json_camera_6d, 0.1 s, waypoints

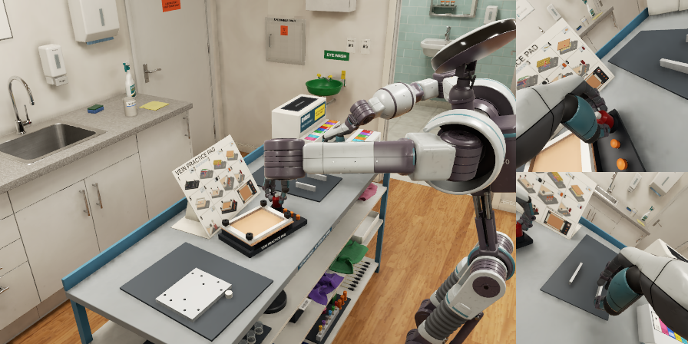R 337 -69 2069, 3 90 43, -83 -22 51, 24, tips 21 35 153, 30 80 155, 6 80 154. L 80 110 1913, 2 90 44, 69 30 -65, 27, tips 21 -35 153, 33 -83 154, 9 -83 154. Base. Camera 1023, -3 -90 -44
{"right": {"position": [0.337, -0.069, 2.069], "rotation": [-0.561, 0.372, -0.740, -0.828, -0.225, 0.514], "gripper": 0.024, "thumb": [0.021, 0.035, 0.153], "index": [0.030, 0.080, 0.155], "middle": [0.006, 0.080, 0.154]}, "left": {"position": [0.080, 0.110, 1.913], "rotation": [0.720, -0.317, 0.617, 0.694, 0.302, -0.654], "gripper": 0.027, "thumb": [0.021, -0.035, 0.153], "index": [0.033, -0.083, 0.154], "middle": [0.009, -0.083, 0.154]}, "base": [0.000, 0.000, 0.000]}

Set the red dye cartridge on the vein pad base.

{"right": {"position": [0.337, -0.069, 2.069], "rotation": [-0.561, 0.372, -0.740, -0.828, -0.225, 0.514], "gripper": 0.025, "thumb": [0.021, 0.035, 0.153], "index": [0.030, 0.080, 0.155], "middle": [0.006, 0.080, 0.154]}, "left": {"position": [0.080, 0.109, 1.913], "rotation": [0.717, -0.320, 0.619, 0.697, 0.297, -0.653], "gripper": 0.014, "thumb": [0.022, -0.035, 0.153], "index": [0.033, -0.082, 0.154], "middle": [0.009, -0.082, 0.154]}, "base": [0.000, 0.000, 0.000]}
